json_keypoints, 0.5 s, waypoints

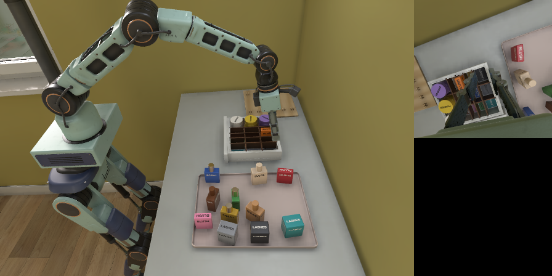R 695 33 950, 18 -1 -98, -7 -100 0, 34. Base. Camera 548 -723 1589, -10 75 -65, 99 4 -10
{"arm": {"points": [673.8, 34.5, 1068.4, 696.7, 59.9, 950.2, 693.0, 6.4, 950.2]}, "base": [0.0, 0.0, 0.000]}

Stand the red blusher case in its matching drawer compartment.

{"arm": {"points": [694.8, -87.2, 1067.1, 718.7, -63.6, 948.8, 710.8, -116.6, 948.7]}}
